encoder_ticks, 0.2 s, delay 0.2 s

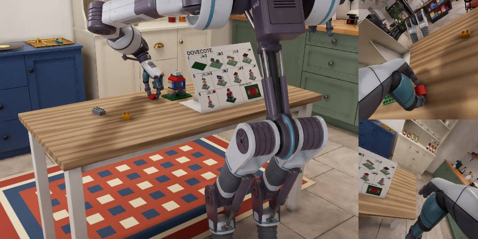R joints 39 145 -49 141 48 -4 75, 406 -489 352, 0 0 -100, 100 0 0, 119, tips 21 -14 152, 30 130 154, 6 130 155. L joints 100 40 -102 72 120 -84 -122, 680 245 25, -2 -1 -100, 83 55 -2, 19, tips 22 -30 153, 22 -86 154, 9 -54 92. Torso joints 457. Base. Camera -1159 609 594, 90 -25 -35, -26 -97 0
2496,3694,1492,3657,2591,2001,2900,119,21,-14,152,30,130,154,6,130,155,3184,2501,892,2866,3414,1095,665,19,22,-30,153,22,-86,154,9,-54,92,457,0,0,2048

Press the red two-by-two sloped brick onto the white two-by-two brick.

2496,3694,1492,3656,2591,2001,2900,119,21,-14,152,30,130,154,6,130,155,3184,2501,892,2866,3413,1096,665,23,22,-29,153,22,-87,155,9,-55,93,457,0,0,2048
